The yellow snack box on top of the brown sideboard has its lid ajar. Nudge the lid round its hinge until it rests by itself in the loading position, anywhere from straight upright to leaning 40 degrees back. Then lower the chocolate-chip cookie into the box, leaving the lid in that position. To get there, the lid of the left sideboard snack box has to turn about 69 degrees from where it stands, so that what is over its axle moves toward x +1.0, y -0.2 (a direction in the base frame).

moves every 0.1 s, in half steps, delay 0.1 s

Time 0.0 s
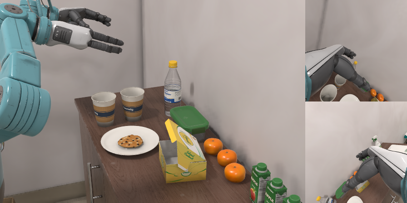C525 R466585523552536577580512441096t515488623i521606624m504606625e438591436 L455602612586536464460503408096t515512623i521394624m504394625e379622664

hold
Rt500499499i500502499
Rt500492497i500509496m500505498
Rt499485492i500517490m500512493
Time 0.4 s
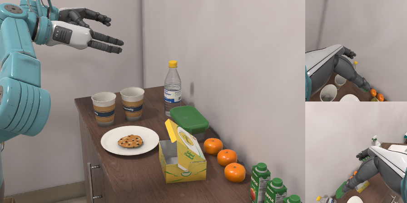C525 R466585523552536577580512441096t515488623i521606624m504606625e438591436 L455602612586536464460503408096t515512623i521394624m504394625e379622664

Rt501480487i500522484m500520486
Rt501484488i500517487m500515489
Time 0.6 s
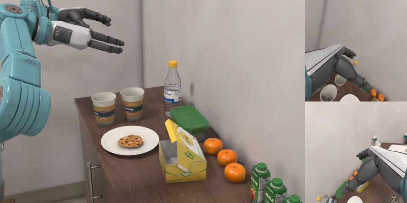C525 R466585523552536577580512441096t515481620i521612622m504611623e438591436 L455602612586536464460503408096t515512623i521394624m504394625e379622664

Rt499491491i500510490m500510491
Rt499496495i500505495m500506495
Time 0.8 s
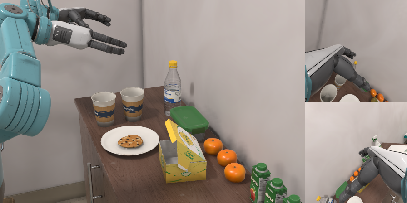C525 R466585523552536577580512441096t516468612i521625612m504624614e438591436 L455602612586536464460503408096t515512623i521394624m504394625e379622664

Rm500504496
Rt501500500i500498501m500501500
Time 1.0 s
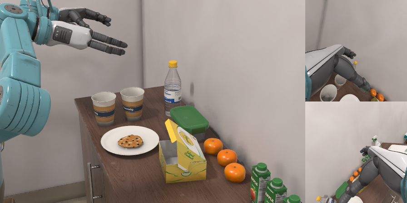C525 R466585523552536577580512441096t515465608i521629608m504628610e438591436 L455602612586536464460503408096t515512623i521394624m504394625e379622664

R504504502504498506500t500507506i500491507m500493506
R510512503513496513500t500512510i500487511m500488510
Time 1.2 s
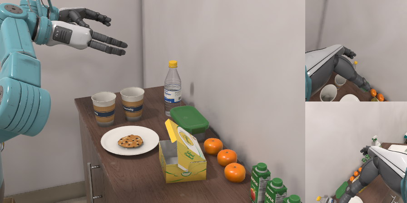C525 R466585523552536577580512441096t515465607i521629608m504630609e438591436 L455602612586536464460503408096t515512623i521394624m504394625e379622664

R517520507524496520500t500511509i500488510m500488510
R521526510530494528500t500509505i500487508m500488508
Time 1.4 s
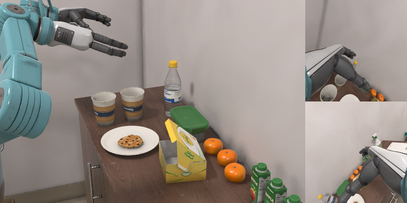C525 R467586523549535580580518443096t515470612i521622614m504623614e438592435 L455602612586536464460503408096t515512623i521394624m504394625e379622664

R525532512537492533500t500505503i500485508m500487508
R529538514543490539500t500504502i500485506m500487505
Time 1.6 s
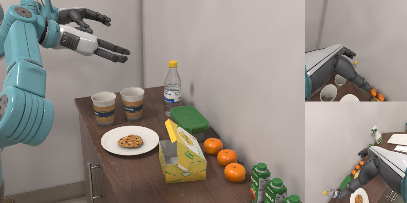C525 R469589525545531584578532447096t515477617i521615619m504616620e440595434 L455602612586536464460503408096t515512623i521394624m504394625e379622664

R529540514545490540500t500503502i500487504m500487503
R527540516544492541500t500505502i500488501m500488500
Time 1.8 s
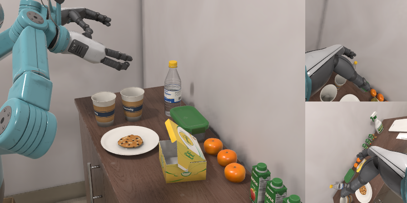C525 R472593527538523590574551456096t515480619i521606624m504608625e440601431 L455602612586536464460503408096t515512623i521394624m504394625e379622664

R525540516544494541500t500508504i500494499m500488500e494540478
R523540516544494543500t500510504i500496498m500488500
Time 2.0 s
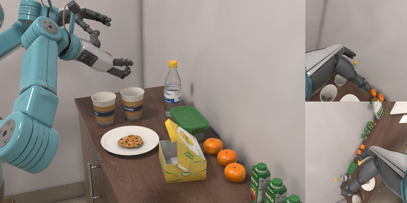C525 R475597529532513594566568468096t515482620i521596627m504600625e441606429 L455602612586536464460503408096t515512623i521394624m504394625e379622664

R521540516544494543500t500511503i500493499m500488500
R521540516544494541500t500510502i500489500m500488500
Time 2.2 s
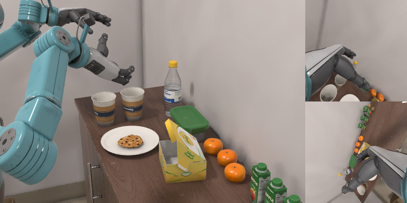C525 R477601530529502596555582481090t515487623i521592626m504592625e440611427 L455602612586536464460503408096t515512623i521394624m504394625e379622664

R521540516544496541500t500509501i500488500m500488500
R519540516544496541500t500511500i500488500m500488500
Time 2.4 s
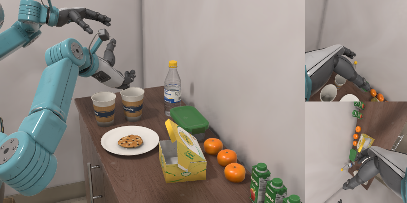C525 R479604532527491596541591497076t515495624i521586625m504584625e440615425 L455602612586536464460503408096t515512623i521394624m504394625e379622664

R517540517544496543500t500511500i500488500m500488500
R515540517544498543500t500510500i500488500m500488500
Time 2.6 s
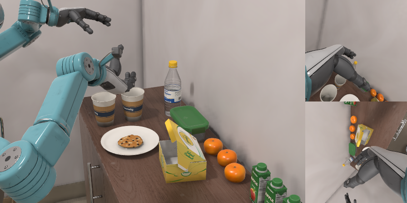C525 R482608534528480594527596512062t515500625i521579625m504577625e439619424 L455602612586536464460503408096t515512623i521394624m504394625e379622664

R513540517544500541500t500511500i500487500m500488500
R513540517542500541500t500511500i500494500m500495500
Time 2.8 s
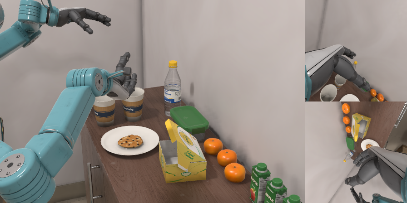C525 R484612536532470590511595528048t515507625i521571626m504569625e439623423 L455602612586536464460503408096t515512623i521394624m504394625e379622664

R511538515544498543500t500511500i500494500m500496500e502522502
R509538515544500543500t500512500
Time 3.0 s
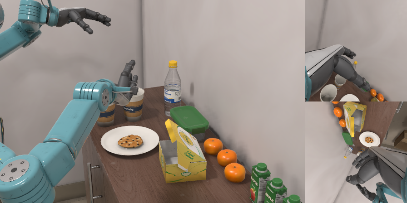C525 R485616538537461585496590543035t515514625i521564626m504563625e439626423 L455602612586536464460503408096t515512623i521394624m504394625e379622664

R509536515544502541500t500513500
R505536516542502541500t500507500
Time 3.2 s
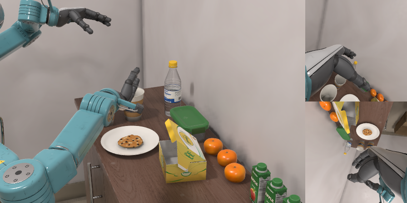C525 R487620539544455578482580557027t515520625i521562626m504562625e440628423 L455602612586536464460503408096t515512623i521394624m504394625e379622664

R505536516542502541500t501510498i500493498m500496499
R503536514544502541500t500504500i501500500m500499500
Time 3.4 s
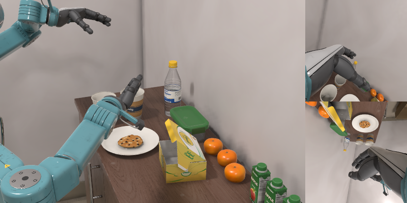C525 R488624540552451570471567569019t515527625i521561626m504562625e441633425 L455602612586537464460503408096t515512623i521394624m504394625e379622664

R505538514545504540500t500506498i500497499m500498499
R503538512546506542500t501512497i500495498m500497499
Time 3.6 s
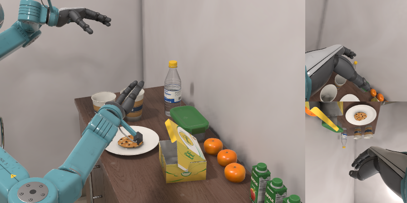C525 R488627542560449561463550578012t516531624i521558625m504560625e441643427 L455602612586537464460503408096t515512623i521394624m504394625e379622664

R501538510546508544500t500500501i500502500m500502500
R499538510544508543500
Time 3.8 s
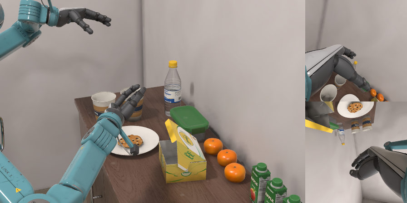C525 R489631542570450551458530586007t516535623i521557624m504559624e440654430 L455602612586537464460503408096t515512623i521394624m504394625e379622664

R499536510544508543500t499494502m500503501
R499536510546508542500
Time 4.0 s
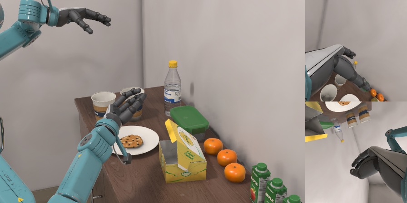C525 R490635543579454541458508590010t516535624i521559625m504560625e438664434 L455602612586536464460503408096t515512623i521394624m504394625e379622664

R497534508546508544500
R495534506546510544500
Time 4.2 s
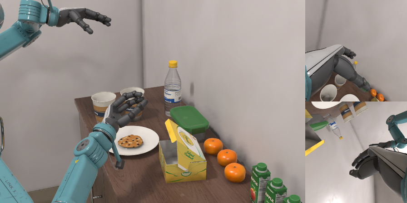C525 R490639544587462532461486591013t515532625i521561625m504561625e435673439 L455602612586537464460503408096t515512623i521394624m504394625e379622664

R495534506546512544500
R495534506546512544500
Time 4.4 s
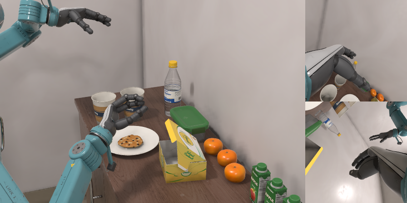C525 R490643544593473523468465588014t515532625i521561625m504561625e431681444 L455602612586537464460503408096t515512623i521394624m504394625e379622664

R494532504544512543500
R492532505544512543500
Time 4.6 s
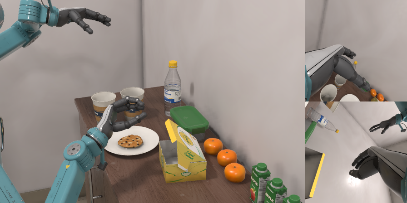C525 R490648544598486515479446582014t515532625i521561625m504561625e426688451 L455602612586537464460503408096t515512623i521394624m504394625e379622664

R492532503546512544500
R492532503546512546500
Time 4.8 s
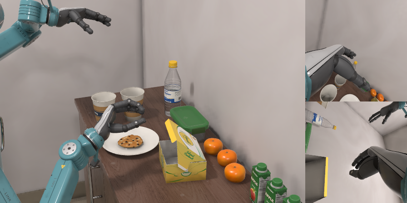C525 R489652544600500510493431572014t515532625i521561625m504561625e421694457 L455602612586537464460503408096t515512623i521394624m504394625e379622664

R492532501544514545500e453530568
R492532501544514545500e459524566
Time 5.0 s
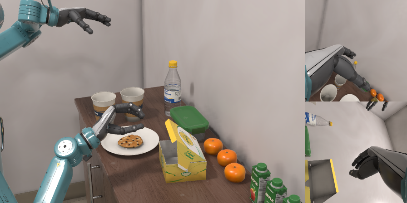C525 R488656544599516507509420559014t515532625i521561625m504561625e415698465 L455602612586536464460503408096t515512623i521394624m504394625e379622664

R492532501544514543500e478512552
R494530500540514541500e499504536
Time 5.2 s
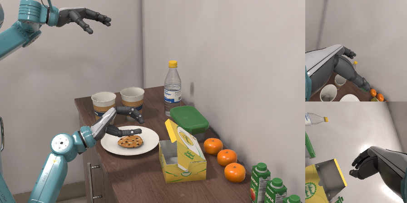C525 R487660544595531506525414545014t515532625i521561625m504561625e410701472 L455602612586536464460503408096t515512623i521394624m504394625e379622664

R494526500535512537500e514498525
R494524500531512532500e521494516
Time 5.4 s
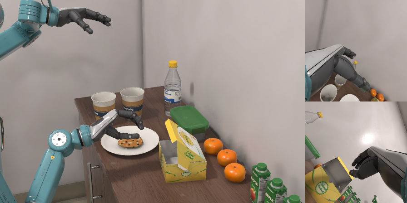C525 R486664544589545507541414530014t515532625i521561625m504561625e410701475 L455602612586536464460503408096t515512623i521394624m504394625e379622664

R494518499524510526500e525492508
R496514498518506519500e522492502
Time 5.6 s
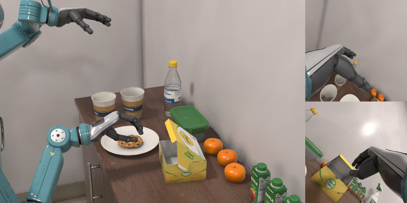C525 R485667545583554509552417518014t515532625i521561625m504561625e412701477 L455602612586536464460503408096t515512623i521394624m504394625e379622664

R498508500511504511500e518494501
R500504500504502506500
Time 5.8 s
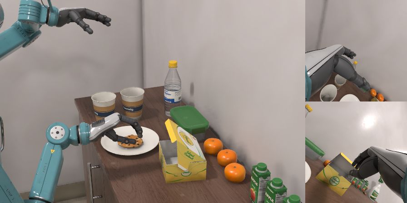C525 R485668544579560511559420511014t515532625i521561625m504561625e414700477 L455602612586536464460503408096t515512623i521394624m504394625e379622664

hold
hold
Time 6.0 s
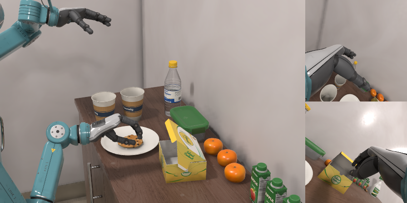C525 R485669545578561511561421509014t515532625i521561625m504561625e416700478 L455602612586536464460503408096t515512623i521394624m504394625e379622664

hold
R518508502500500496500
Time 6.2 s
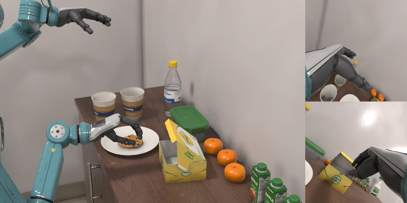C525 R485669544578562511561421509014t515532625i521561625m504561625e416700478 L455602612586536464460503408096t515512623i521394624m504394625e379622664

R537518505501500490500
R549524508501502488500
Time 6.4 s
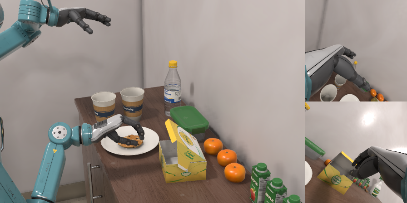C525 R487670545579560511559420509014t515532625i521561625m504561625e416699477 L455602612586536464460503408096t515512623i521394624m504394625e379622664

R551526508501502488500
R549524508501500488500
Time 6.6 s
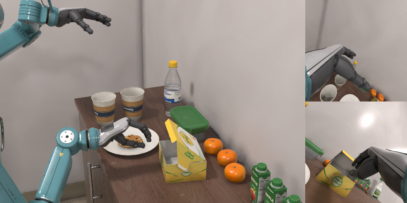C525 R493673546582556511556417508014t515532625i521561625m504561625e417699476 L455602612586536464460503408096t515512623i521394624m504394625e379622664

R547522506501500488500e518492495
R545516506501500492500
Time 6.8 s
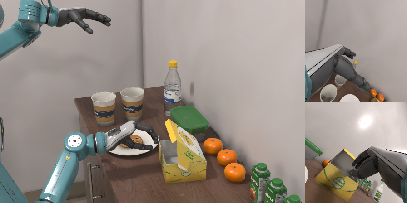C525 R498675547584553511552415507014t515532625i521561625m504561625e418699476 L455602612586536464460503408096t515512623i521394624m504394625e379622664

R543510506
R537506505
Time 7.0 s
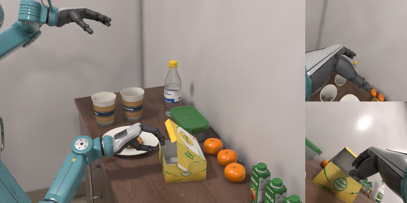C525 R503677547586550511550414507014t515532625i521561625m504561625e420698476 L455602612586536464460503408096t515512623i521394624m504394625e379622664

R528504504t500498500i500503500m500502500
R520500502500500502500t500497500m500503500
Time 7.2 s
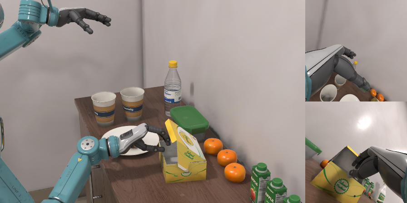C525 R507677548586550511550414507014t515532625i521561625m504561625e422697477 L455602612586536464460503408096t515512623i521394624m504394625e379622664

R514496501t500498500m500502500
R512496501500500504500t500496500i500504501m500504500
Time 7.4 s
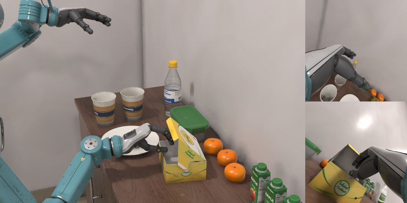C525 R509677548585551511550414507018t515530625i521563625m504564625e423696478 L455602612586536464460503408096t515512623i521394624m504394625e379622664

R512496501t500498500i500503501m500502500
R512496503498500504500t500494500i500506500m500506500
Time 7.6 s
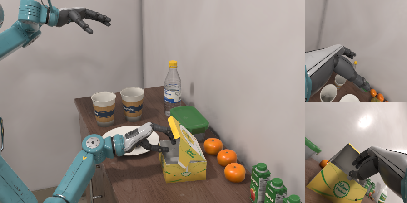C525 R510677548585552511552415507021t515529625i521565626m504565625e424696478 L455602612586536464460503408096t515512623i521394624m504394625e379622664

R512498503t500498500i500501500m500502500
R512498501500500504500t500494500i500506500m500506500
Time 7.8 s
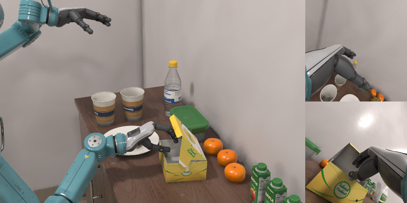C525 R511676549584553511553415507027t515526625i521568626m504568625e425695479 L455602612586536464460503408096t515512623i521394624m504394625e379622664

R512496501500500504500t500499500i500501500m500501500
R510496501t500493500i500507500m500506500
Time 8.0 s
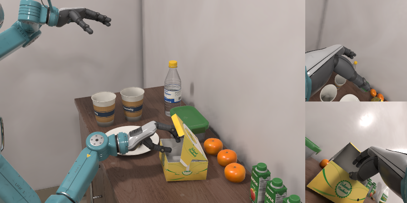C525 R512676549583554511554416507031t515524625i521570626m504570625e426695480 L455602612586536464460503408096t515512623i521394624m504394625e379622664

R508498501500500504500t500499500i500501500m500501500
R508500501500500504500t500494500i500506500m500506500
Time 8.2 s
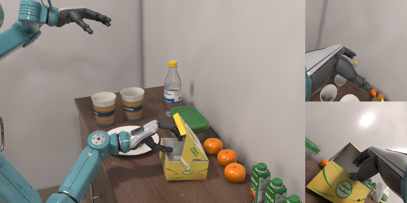C525 R513676549583555511555417507036t515522625i521573626m504572625e427694480 L455602612586536464460503408096t515512623i521394624m504394625e379622664

R508500501498500504500t500499500i500501500m500501500
R508500501498500504500t500493500i500506500m500506500
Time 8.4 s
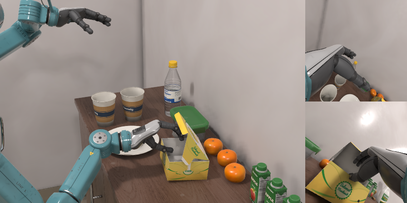C525 R514676549582556511556417507040t515520625i521575626m504574625e428694481 L455602612586536464460503408096t515512623i521394624m504394625e379622664

R508498501498500504500t501498500i500501500m500501500
R508500501500500506500t501494500i500506500m500506500
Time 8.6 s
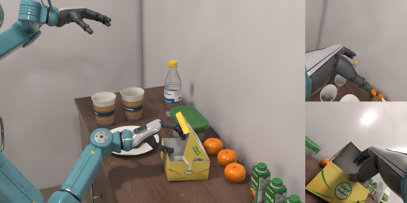C525 R515676549581558510557418508044t515517625i521577626m504577625e428693481 L455602612586536464460503408096t515512623i521394624m504394625e379622664

R508500499500500506500t500499500i500501500m500501500
R508500499499500506500t500493500i500506500m500506500
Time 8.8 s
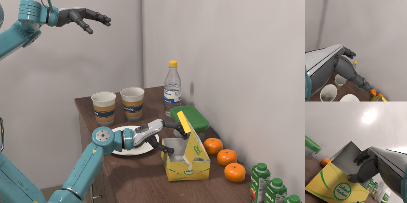C525 R516676549580560511559420508048t515515625i521579626m504579625e429693482 L455602612586536464460503408096t515512623i521394624m504394625e379622664

R508500499498500504500t500497500i500501500m500501500
R508502501500500504500t500492500i500506500m500507500e512492499
